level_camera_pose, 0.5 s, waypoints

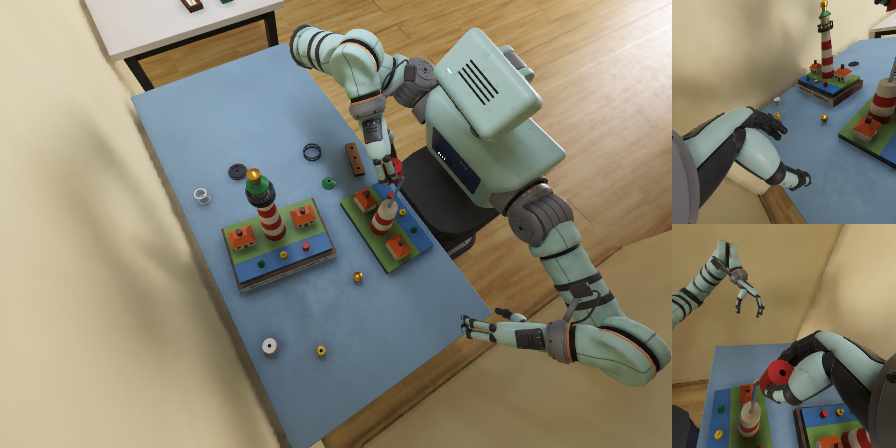R 137 499 333, 49 87 -6, -12 0 -99, 30, tips 13 17 104, 18 59 105, 3 60 105. L 316 598 63, -10 90 42, 97 0 25, 60, tips 13 -3 104, 18 -76 105, 3 -75 105. Base. Camera 819, 4 92 39, 100 -5 0
R534625333549587494488500401030t500500500i500500500m500500500 L579649266490590542597500525060t500500500i500500500m500500500 B500500500

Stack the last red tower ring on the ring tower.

R540625333539592494488499401015t501520495i499488497m501492498 Lt500501500i500501500
